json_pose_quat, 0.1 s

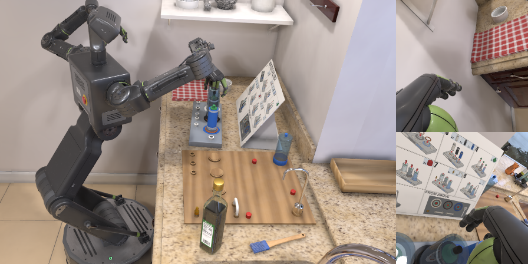R 502 -178 186, 0 0 -100, 39 -92 0, 82, tips 15 -2 124, 23 95 125, 6 95 125, -10 40 66, -22 39 59. L 260 405 250, 0 -1 -100, -100 0 0, 96, tips 15 12 123, 21 -106 124, 4 -106 125, -13 -107 122, -28 -104 102. Base. Camera -466 -1403 1022, 48 67 -57, 83 -55 7
{"right": {"position": [0.502, -0.178, 0.186], "rotation": [0.001, 0.980, 0.199, 0.000], "gripper": 0.082, "thumb": [0.015, -0.002, 0.124], "index": [0.023, 0.095, 0.125], "middle": [0.006, 0.095, 0.125], "ring": [-0.010, 0.040, 0.066], "little": [-0.022, 0.039, 0.059]}, "left": {"position": [0.260, 0.405, 0.250], "rotation": [0.002, 0.708, -0.706, 0.003], "gripper": 0.096, "thumb": [0.015, 0.012, 0.123], "index": [0.021, -0.106, 0.124], "middle": [0.004, -0.106, 0.125], "ring": [-0.013, -0.107, 0.122], "little": [-0.028, -0.104, 0.102]}, "base": [0.000, 0.000, 0.000]}

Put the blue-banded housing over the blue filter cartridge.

{"right": {"position": [0.496, -0.185, 0.211], "rotation": [-0.001, 0.977, 0.212, 0.002], "middle": [0.006, 0.096, 0.125]}}
